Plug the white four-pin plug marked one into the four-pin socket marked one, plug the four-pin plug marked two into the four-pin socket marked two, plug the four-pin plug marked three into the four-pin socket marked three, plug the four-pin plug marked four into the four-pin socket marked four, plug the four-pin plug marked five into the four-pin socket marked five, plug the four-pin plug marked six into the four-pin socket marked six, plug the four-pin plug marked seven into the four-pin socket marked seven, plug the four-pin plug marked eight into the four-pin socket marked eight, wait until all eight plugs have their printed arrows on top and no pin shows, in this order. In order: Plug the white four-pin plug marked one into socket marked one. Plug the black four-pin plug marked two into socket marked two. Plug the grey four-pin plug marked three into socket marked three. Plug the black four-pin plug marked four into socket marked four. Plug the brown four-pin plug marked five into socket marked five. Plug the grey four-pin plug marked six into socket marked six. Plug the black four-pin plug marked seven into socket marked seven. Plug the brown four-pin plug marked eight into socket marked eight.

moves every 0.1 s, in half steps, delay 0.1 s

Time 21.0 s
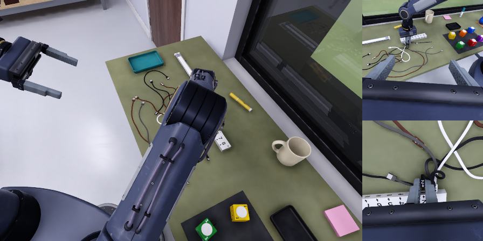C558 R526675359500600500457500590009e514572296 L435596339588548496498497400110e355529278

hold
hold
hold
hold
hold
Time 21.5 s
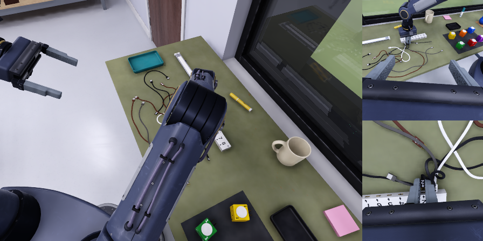C558 R526675359500600500457500590009e514572296 L435596339588548496498497400110e355529278

hold
hold
hold
hold
hold
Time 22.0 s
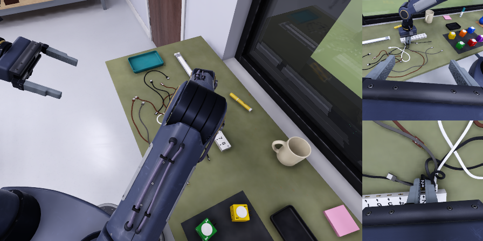C558 R526675359500600500457500590009e514572296 L435596339588548496498497400110e355529278

hold
hold
hold
hold
hold
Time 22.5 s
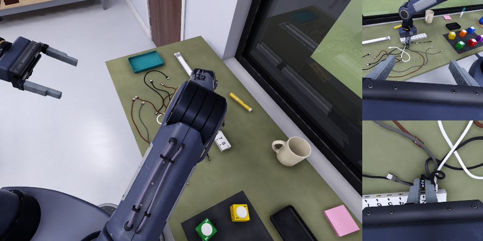C558 R526675359500600500457500590009e514572296 L435596339588548496498497400110e355529278

hold
hold
hold
hold
hold
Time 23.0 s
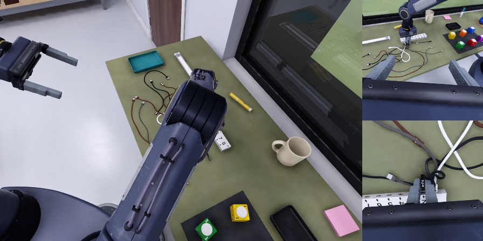C558 R526675359500600500457500590009e514572296 L435596339588548496498497400110e355529278

hold
hold
hold
hold
hold
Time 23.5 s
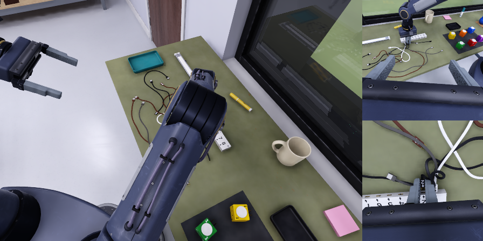C558 R526675359500600500457500590009e514572296 L435596339588548496498497400110e355529278

hold
hold
hold
hold
hold
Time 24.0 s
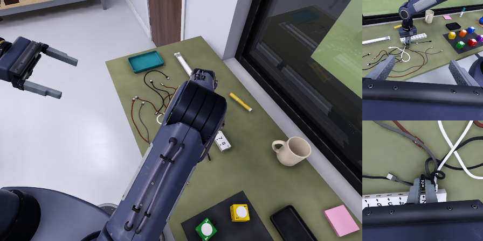C558 R526675359500600500457500590009e514572296 L435596339588548496498497400110e355529278

hold
R504498499
R508498501
R508498501
R506498501
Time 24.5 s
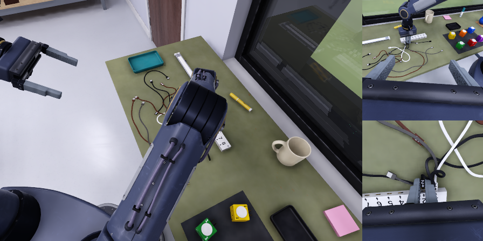C558 R527675360500600500457500590009e514573296 L435596339588548496498497400110e355529279

R506498501
R506498501
R510498502
R511498504
hold
